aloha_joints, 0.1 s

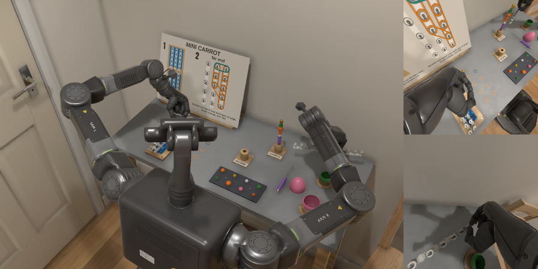R joints 94 28 -74 79 44 -96 79, 667 -196 72, 1 0 -100, 82 -58 1, 0, tips 17 35 107, 19 56 108, 6 45 62, -10 42 56, -22 42 51. L joints -31 118 39 91 135 -71 9, 467 324 133, -51 -35 -79, -86 30 42, 0, tips 17 -40 106, 20 -51 107, 6 -44 68, -10 -42 60, -22 -40 55. Torso joints 169. Base. Camera -407 -428 1132, 58 44 -69, 55 -83 -5
[-0.543, 2.051, 0.686, 1.581, 2.362, -1.235, 0.150, 0.00, 0.017, -0.040, 0.106, 0.020, -0.051, 0.107, 0.006, -0.044, 0.068, -0.010, -0.042, 0.060, -0.022, -0.040, 0.055, 1.645, 0.489, -1.294, 1.372, 0.774, -1.668, 1.373, 0.00, 0.017, 0.035, 0.107, 0.019, 0.056, 0.108, 0.006, 0.045, 0.062, -0.010, 0.042, 0.056, -0.022, 0.042, 0.051, 0.169, 0.000, 0.000, 0.000]

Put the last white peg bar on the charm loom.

[-0.543, 2.052, 0.685, 1.581, 2.362, -1.234, 0.150, 0.00, 0.017, -0.041, 0.105, 0.019, -0.049, 0.106, 0.006, -0.044, 0.068, -0.010, -0.042, 0.061, -0.021, -0.040, 0.054, 1.650, 0.590, -1.247, 1.602, 0.835, -1.732, 1.344, 0.00, 0.018, 0.044, 0.102, 0.020, 0.048, 0.104, 0.006, 0.045, 0.062, -0.011, 0.042, 0.056, -0.021, 0.041, 0.052, 0.169, 0.000, 0.000, 0.000]
